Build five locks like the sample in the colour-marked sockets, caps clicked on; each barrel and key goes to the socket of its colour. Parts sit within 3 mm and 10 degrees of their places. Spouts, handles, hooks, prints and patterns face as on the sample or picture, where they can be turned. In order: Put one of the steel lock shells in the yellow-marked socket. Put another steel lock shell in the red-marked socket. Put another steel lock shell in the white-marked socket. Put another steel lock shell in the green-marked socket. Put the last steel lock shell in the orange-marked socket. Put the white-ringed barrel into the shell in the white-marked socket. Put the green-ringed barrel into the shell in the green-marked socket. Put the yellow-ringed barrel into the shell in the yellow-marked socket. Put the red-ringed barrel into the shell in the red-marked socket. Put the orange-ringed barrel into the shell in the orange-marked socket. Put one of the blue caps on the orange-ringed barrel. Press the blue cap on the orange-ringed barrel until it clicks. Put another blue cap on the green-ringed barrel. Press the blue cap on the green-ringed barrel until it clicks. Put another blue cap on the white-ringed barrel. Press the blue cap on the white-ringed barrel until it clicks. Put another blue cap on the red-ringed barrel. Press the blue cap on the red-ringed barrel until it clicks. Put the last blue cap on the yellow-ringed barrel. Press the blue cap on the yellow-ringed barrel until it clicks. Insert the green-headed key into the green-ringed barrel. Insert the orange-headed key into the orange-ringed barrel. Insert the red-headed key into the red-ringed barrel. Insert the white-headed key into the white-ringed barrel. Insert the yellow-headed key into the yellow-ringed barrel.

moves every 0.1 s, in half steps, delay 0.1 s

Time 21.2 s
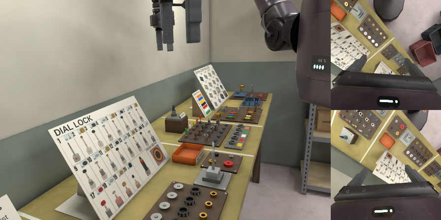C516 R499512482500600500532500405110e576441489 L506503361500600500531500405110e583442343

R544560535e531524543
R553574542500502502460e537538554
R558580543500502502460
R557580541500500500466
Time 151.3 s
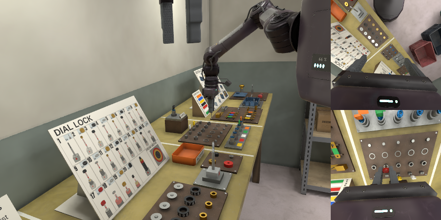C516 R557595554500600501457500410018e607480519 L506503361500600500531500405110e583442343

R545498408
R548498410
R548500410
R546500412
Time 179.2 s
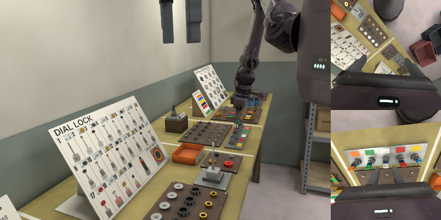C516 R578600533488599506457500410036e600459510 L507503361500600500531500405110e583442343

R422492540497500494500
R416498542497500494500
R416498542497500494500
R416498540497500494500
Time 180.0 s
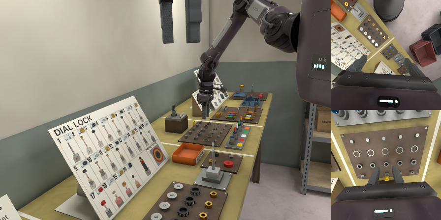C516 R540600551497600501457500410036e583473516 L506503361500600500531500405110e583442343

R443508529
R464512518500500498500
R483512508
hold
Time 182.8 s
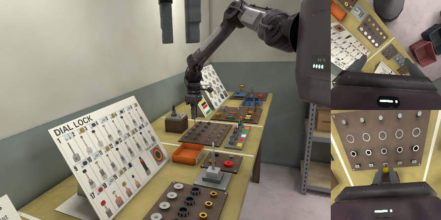C516 R534598551500600500457500410018e580475517 L506503361500600500531500405110e583442343

R557478425
R563492418
R563498418
R565500418
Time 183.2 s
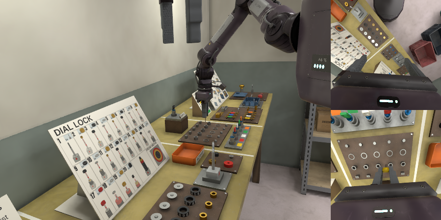C516 R547595534500600500457500410018e589465513 L506503361500600500531500405110e583442343

R564498416
R564498416e520472483
R563500418
R558504427
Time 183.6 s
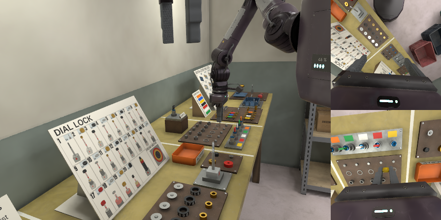C516 R561595516500600500457500410018e596458509 L506503361500600500531500405110e583442343

R547508438
R533510458
R519510478
R509506491
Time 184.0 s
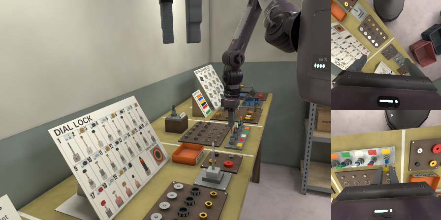C516 R568598507500600500457500410018e597458509 L506503361500600500531500405110e583442343

R503502496
hold
hold
R500504500
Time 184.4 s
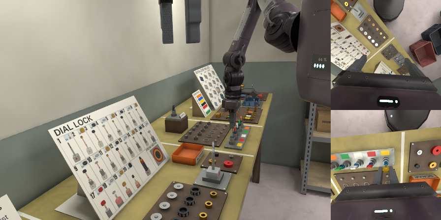C516 R569598506500600500457500410018e596458509 L506503361500600500531500405110e583442343

R500508502500502500500
R500510502
R502510500
R502508498
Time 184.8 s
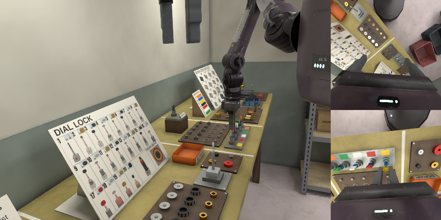C516 R568601507500600500456500410018e595460511 L506503361500600500531500405110e583442343

R502508498
hold
hold
hold
R502510500
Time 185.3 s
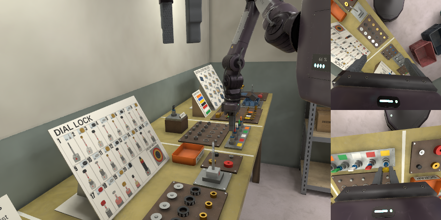C516 R568602506500600500456500410018e594461511 L506503361500600500531500405110e583442343

R502520500
R502526500
R502526500
R502524500
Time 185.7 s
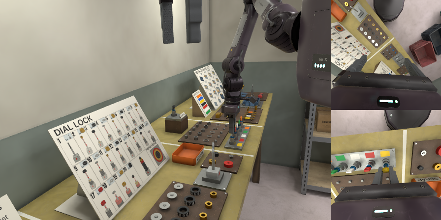C516 R568606506500600500456500410018e592465514 L506503361500600500531500405110e583442343

R502520500
hold
hold
hold
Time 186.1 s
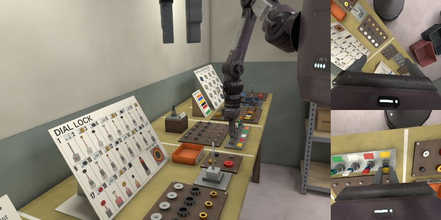C516 R568608506500600500456500410018e591466514 L507503361500600500531500405110e583442343

hold
R502504500
R502500500500500500518
hold
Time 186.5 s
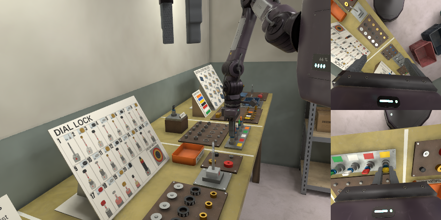C516 R568608506500600500456500410018e591466514 L506503361500600500531500405110e583442343

hold
hold
hold
hold
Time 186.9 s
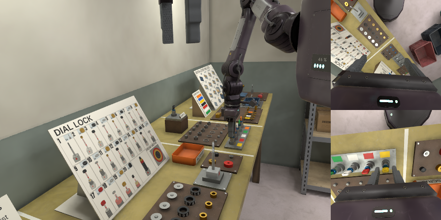C516 R568608506500600500456500410036e591466514 L506503361500600500531500405110e583442343

R504494500
R504472500
R502446502
R499424512
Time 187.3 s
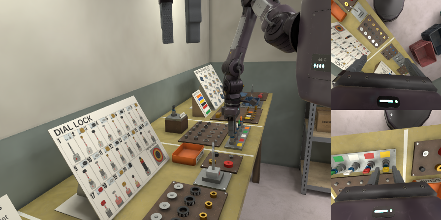C516 R568604507500600500456500410036e594461511 L506503361500600500531500405110e583442343

R497414529
R493428545
R491452558
R492472549
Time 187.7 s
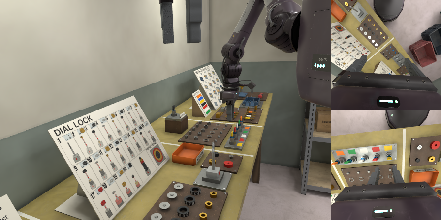C516 R567588514500600500456500410036e601450503 L507503361500600500531500405110e583442343

R494482533
hold
R502496502
hold
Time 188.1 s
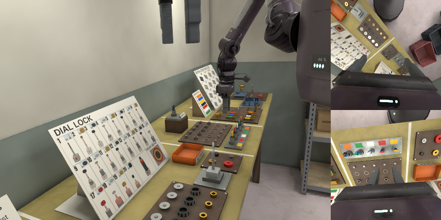C516 R565585520500600500456500410036e601450502 L506503361500600500531500405110e583442343

hold
hold
hold
hold
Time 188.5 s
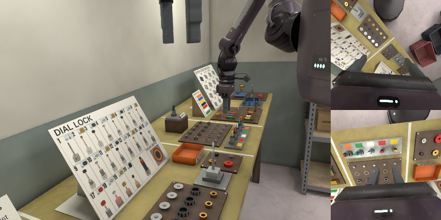C516 R565584520500600500456500410036e601450502 L506503361500600500531500405110e583442343

hold
hold
hold
hold
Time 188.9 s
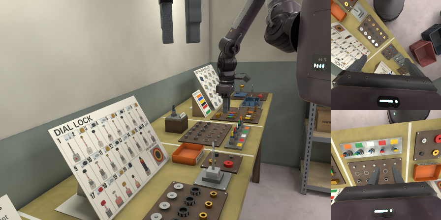C516 R565584520500600500456500410036e601450502 L506503361500600500531500405110e583442343

hold
hold
hold
hold
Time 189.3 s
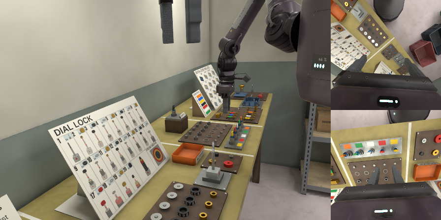C516 R565584520500600500456500410036e601450502 L506503361500600500531500405110e583442343

done
